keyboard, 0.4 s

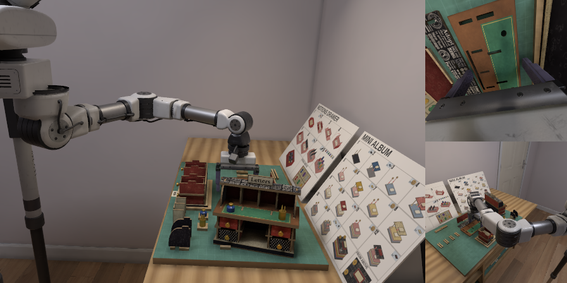R 94 466 1011, 0 100 0, -100 0 2, 109. Base. Camera 506, 1 29 96, 100 -3 0

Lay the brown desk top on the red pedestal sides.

> x23
